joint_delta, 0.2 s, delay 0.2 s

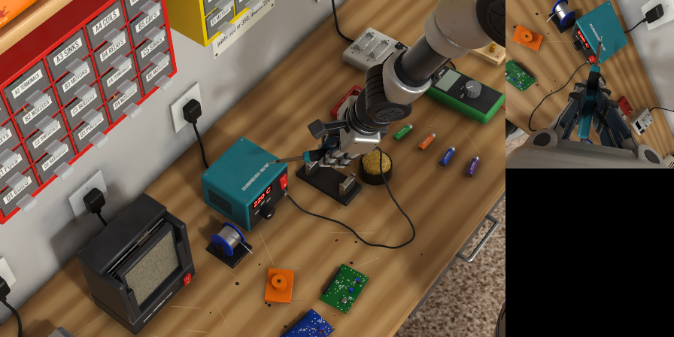R joints -1 39 116 -39 3 -3, 552 0 197, 39 -3 -92, 62 -73 28, 17. Torso joints 177. Camera 26 797 1416, 41 -45 -80, -78 -63 -4

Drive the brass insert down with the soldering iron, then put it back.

R573584480638365543483
